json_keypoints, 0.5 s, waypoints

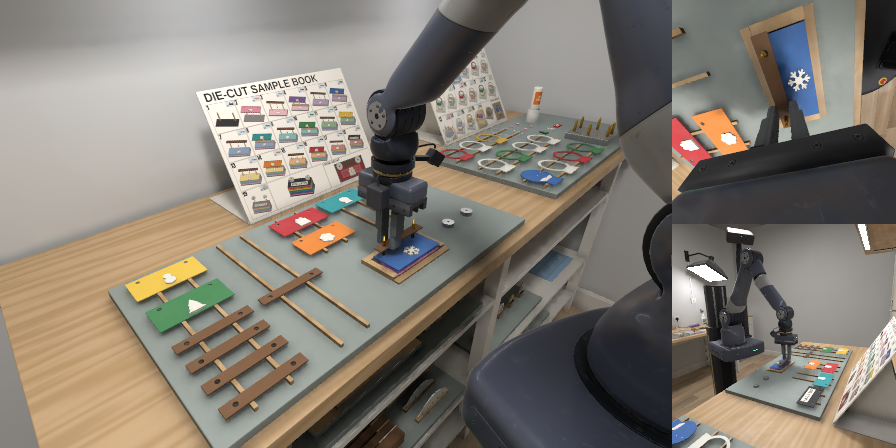R 453 103 58, 1 0 -100, -93 -37 -1, 17. Base. Camera -64 402 428, 81 -31 -50, -37 -93 -2
{"arm": {"points": [452.2, 102.9, 177.6, 470.4, 109.8, 57.7, 435.6, 96.1, 57.5]}, "base": [0.0, 0.0, 0.000]}

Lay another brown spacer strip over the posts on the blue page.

{"arm": {"points": [452.5, 102.4, 162.4, 477.7, 111.8, 42.5, 428.7, 93.2, 42.2]}, "base": [-0.1, 0.0, 0.000]}
